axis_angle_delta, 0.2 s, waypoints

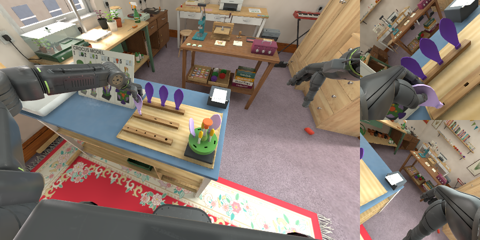R 476 -309 332, 0 0 -100, 100 0 0, 81, tips 13 -10 103, 18 89 104, 3 90 105, -11 90 102, -24 88 86. L 592 280 127, -14 2 -99, -96 23 14, 0, tips 13 -32 104, 20 -43 105, 5 -43 105, -8 -34 54, -18 -33 49. Base. Head 7 52. Camera 129 9 588, 61 7 -79, 12 -99 0

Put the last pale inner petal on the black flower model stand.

right position: 0.0 -0.1 0.0; rotation: -0.23 -0.93 -0.30 0.1
left position: 0.0 0.0 1.9; rotation: 0.15 -0.28 0.95 0.4; gripper: 0.0; thumb: 0.2 -1.5 -0.6; index: -0.2 0.7 -0.3; middle: -0.1 0.8 -0.4; ring: 0.0 0.0 -0.2; little: 0.1 0.0 -0.2
base: 0.0 0.0 0.0
head: -0.2 0.1
